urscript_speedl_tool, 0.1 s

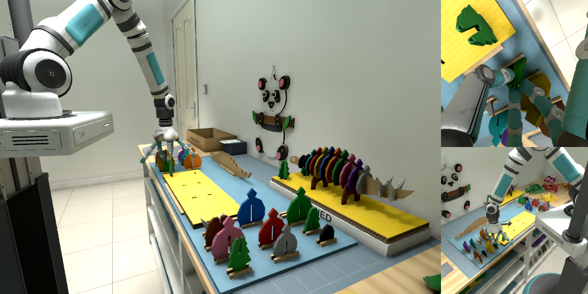R -240 290 1036, 0 100 0, -41 0 91, 13, tips 0 -14 147, 113 -36 130, 8 12 147, -8 12 147, -113 -36 130. Base. Camera 371, 0 22 97, 100 1 0

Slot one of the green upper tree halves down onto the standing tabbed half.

speedl(in_tool([0.003, 0.001, 0.004, 0.00, 0.00, 0.00]), a=5)
rq_move(255)
set_thumb([0.000, 0.010, 0.001])
set_index([0.000, 0.000, 0.000])
set_middle([0.000, 0.000, 0.000])
set_ring([0.000, 0.000, 0.000])
set_little([0.000, 0.000, 0.000])
set_base([0.000, 0.000, 0.00])
